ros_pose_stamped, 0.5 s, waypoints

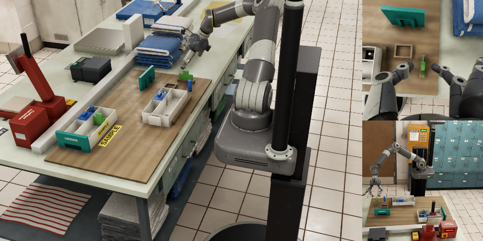R 495 -548 1008, 50 2 -87, -2 -100 -4, 42, tips 0 -34 176, 30 125 157, 0 32 178, -30 125 157. Base. Camera -147 1277 1946, 29 -78 -56, -95 -32 -5
pose: {position: {x: 0.4952, y: -0.5476, z: 1.0082}, orientation: {x: -0.966, y: 0.015, z: -0.257, w: 0.014}}
gripper: {position: 0.0421}
thumb: {thumb_x: 0.0000, thumb_y: -0.0338, thumb_z: 0.1757}
index: {index_x: 0.0303, index_y: 0.1249, index_z: 0.1568}
middle: {middle_x: 0.0000, middle_y: 0.0316, middle_z: 0.1777}
ring: {ring_x: -0.0303, ring_y: 0.1250, ring_z: 0.1568}
base: {forward: 0.0000, left: 0.0000, turn_left: 0.000}

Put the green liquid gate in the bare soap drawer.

pose: {position: {x: 0.4952, y: -0.5492, z: 1.0061}, orientation: {x: -0.966, y: 0.018, z: -0.257, w: 0.012}}
gripper: {position: 0.0428}
thumb: {thumb_x: 0.0000, thumb_y: -0.0333, thumb_z: 0.1756}
index: {index_x: 0.0303, index_y: 0.1255, index_z: 0.1563}
middle: {middle_x: 0.0000, middle_y: 0.0317, middle_z: 0.1777}
ring: {ring_x: -0.0303, ring_y: 0.1255, ring_z: 0.1563}
